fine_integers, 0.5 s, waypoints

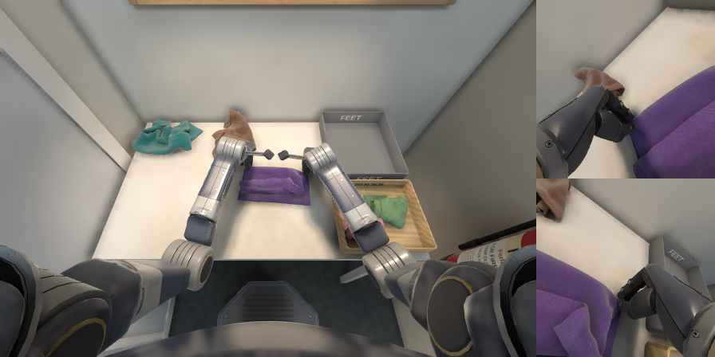R 563 -143 830, -3 1 -100, 99 -16 -3, 1, tips 16 34 124, 22 50 126, 4 50 125, -13 47 122, -28 49 109. L 589 73 830, -3 0 -100, -99 11 3, 2, tips 15 -32 125, 22 -49 125, 4 -48 125, -13 -47 122, -28 -49 109. Base. Head 0 58. Camera 104 0 1508, 53 0 -85, 0 -100 0
56332,-14269,83023,-23746,-20143,278,52,1587,3437,12446,2216,4989,12553,437,4988,12539,-1280,4728,12194,-2776,4898,10911,58909,7319,83034,20838,-23184,-358,196,1533,-3170,12455,2154,-4938,12536,363,-4794,12546,-1255,-4734,12164,-2795,-4866,10934,0,0,0,-12,10122

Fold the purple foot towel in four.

56169,-14228,85819,-23863,-20887,-510,0,1645,5274,11805,2039,4018,12120,466,4506,12287,-1280,4721,12194,-2773,4892,10911,58591,7251,85767,21271,-23446,446,0,1714,-5134,11805,2007,-3948,12131,427,-4251,12255,-1255,-4727,12164,-2785,-4861,10934,-15,-5,-2,-12,10122
